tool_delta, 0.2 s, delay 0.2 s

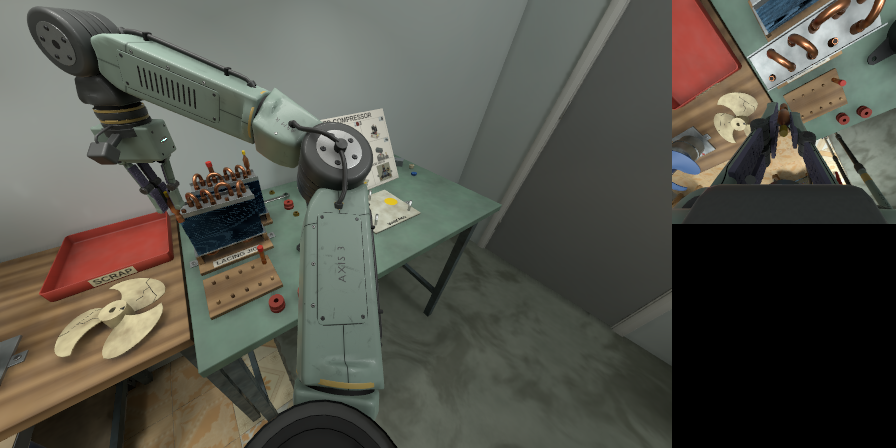R -335 247 381, -2 100 1, 100 2 5, 14. Base. Head -9 39. Camera 483, 0 63 78, 100 0 0

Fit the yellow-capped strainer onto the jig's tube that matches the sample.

R546481490499499520496
